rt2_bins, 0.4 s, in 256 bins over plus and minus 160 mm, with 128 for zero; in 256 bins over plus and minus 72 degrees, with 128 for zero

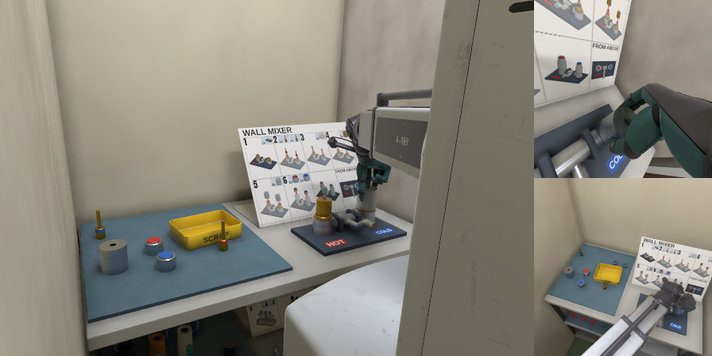R 652 -314 104, -1 1 -100, 52 -85 -1, 48, tips 14 15 122, 24 77 123, 6 79 123, -8 28 68, -17 30 58. Base. Camera -147 353 433, 88 -39 -28, -40 -92 2

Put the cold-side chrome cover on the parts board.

0 127 128 128 128 128 206 164 128 128 128 128 128 128 128 128 128 128 128 127 128 128 128 128 128 128
